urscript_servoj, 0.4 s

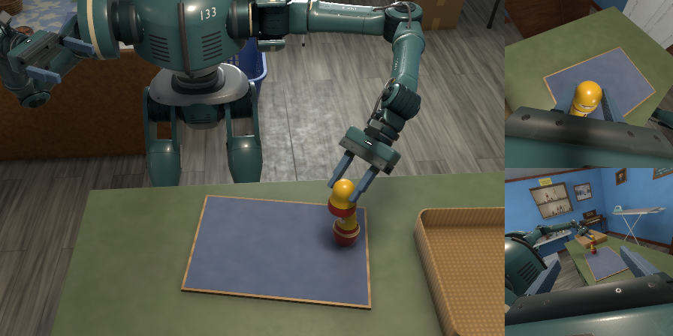R joints -9 46 53 141 -50 70 -24, 281 -230 1141, 41 91 -7, 91 -41 -2, 110. L joints 100 76 -103 95 -57 49 -44, 531 330 965, 46 -56 -69, -77 -64 0, 45. Torso joints 338. Base. Camera 1231 128 1703, -73 2 -69, 5 100 -2
servoj([-0.1642, 0.8000, 0.9175, 2.4552, -0.8689, 1.2184, -0.4172]) # right
rq_move(0) # right
servoj([1.7500, 1.3189, -1.8026, 1.6538, -0.9969, 0.8513, -0.7683]) # left
rq_move(151) # left
set_torso([0.338])
set_base([0.000, 0.000, 0.0000])

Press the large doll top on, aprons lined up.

servoj([-0.1628, 0.8021, 0.9183, 2.4551, -0.8679, 1.2177, -0.4153]) # right
servoj([1.7221, 1.2560, -1.8110, 1.4378, -0.7632, 1.0749, -1.1838]) # left
rq_move(173) # left
set_base([0.000, 0.000, -0.0001])
